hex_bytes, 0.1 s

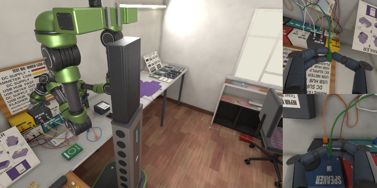R -547 819 1243, -9 100 5, -45 0 -89, 5, tips 0 -13 127, 12 10 130, -12 9 130. L -676 600 821, -43 88 23, -39 5 -92, 6, tips 0 12 127, 12 -11 129, -12 -11 130. Base. Camera 1757, 1 50 86, 100 -2 0

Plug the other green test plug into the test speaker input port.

800800800800800800FFF8007EA81080080080080080C80A800800800800800800FFF800800800800800800800800800800800800
